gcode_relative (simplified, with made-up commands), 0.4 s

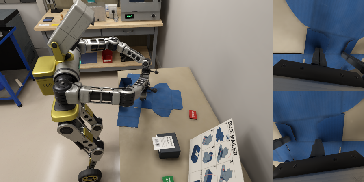R 490 -2 25, 5 21 -98, -17 -96 -21, 0. L 538 113 22, -9 -32 -94, -26 -91 34, 0. Base. Camera 276 -885 945, 14 72 -68, 98 -19 0

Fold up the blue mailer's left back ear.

T1 G91 G1 X-2.8 Y-14.9 Z40.2 A-2.4 B0.6 C-4.1 S0.2
T2 G91 G1 X4.8 Y18.0 Z49.3 A7.6 B-2.1 C-0.3 S5.0
